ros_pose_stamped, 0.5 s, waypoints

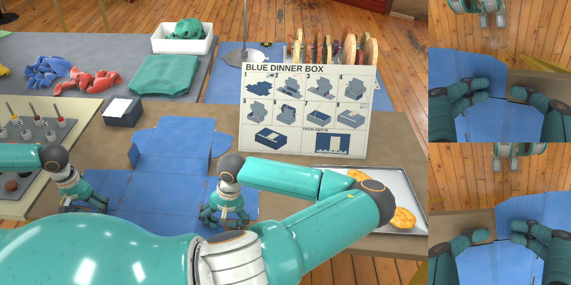R 362 -191 2, 1 13 -99, 4 99 13, 31, tips 0 -24 129, 12 24 131, -12 23 131. L 380 198 1, 1 -13 -99, 5 99 -13, 31, tips 0 24 129, 12 -24 131, -12 -24 130. Base. Camera -206 -256 805, 75 10 -65, 9 -99 -5
right_pose: {position: {x: 0.3616, y: -0.1912, z: 0.0015}, orientation: {x: 0.018, y: 0.998, z: 0.064, w: 0.003}}
right_gripper: {position: 0.0307}
right_thumb: {thumb_x: 0.0000, thumb_y: -0.0244, thumb_z: 0.1287}
right_index: {index_x: 0.0115, index_y: 0.0236, index_z: 0.1306}
right_middle: {middle_x: -0.0115, middle_y: 0.0233, middle_z: 0.1311}
left_pose: {position: {x: 0.3804, y: 0.1976, z: 0.0014}, orientation: {x: 0.023, y: 0.998, z: -0.066, w: 0.006}}
left_gripper: {position: 0.0311}
left_thumb: {thumb_x: 0.0000, thumb_y: 0.0244, thumb_z: 0.1285}
left_index: {index_x: 0.0115, index_y: -0.0240, index_z: 0.1307}
left_middle: {middle_x: -0.0115, middle_y: -0.0237, middle_z: 0.1305}
base: {forward: 0.0000, left: 0.0000, turn_left: 0.000}

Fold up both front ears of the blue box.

right_pose: {position: {x: 0.3625, y: -0.1817, z: 0.0034}, orientation: {x: 0.018, y: 0.998, z: 0.067, w: 0.000}}
right_gripper: {position: 0.0318}
right_thumb: {thumb_x: 0.0000, thumb_y: -0.0252, thumb_z: 0.1300}
right_index: {index_x: 0.0115, index_y: 0.0242, index_z: 0.1301}
right_middle: {middle_x: -0.0115, middle_y: 0.0234, middle_z: 0.1311}
left_pose: {position: {x: 0.3801, y: 0.1880, z: 0.0024}, orientation: {x: 0.023, y: 0.997, z: -0.068, w: 0.005}}
left_gripper: {position: 0.0325}
left_thumb: {thumb_x: 0.0000, thumb_y: 0.0252, thumb_z: 0.1304}
left_index: {index_x: 0.0115, index_y: -0.0236, index_z: 0.1304}
left_middle: {middle_x: -0.0115, middle_y: -0.0238, middle_z: 0.1304}
base: {forward: 0.0000, left: 0.0002, turn_left: 0.000}
